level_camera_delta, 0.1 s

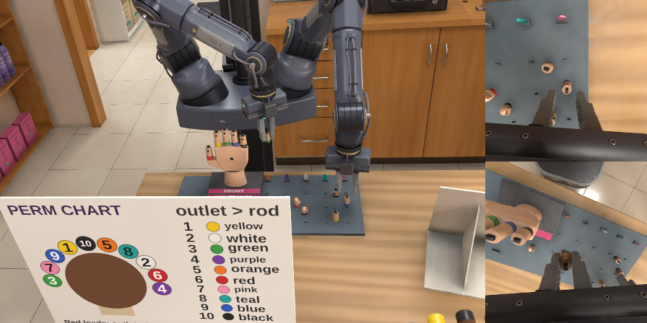R -1 738 1153, 1 100 -1, 94 -1 35, 15. L 203 868 1062, 0 100 1, 97 0 -26, 28. Camera 1737, -5 58 81, 100 9 0

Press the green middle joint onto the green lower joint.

R458464507500452501486 L500501500500500500500
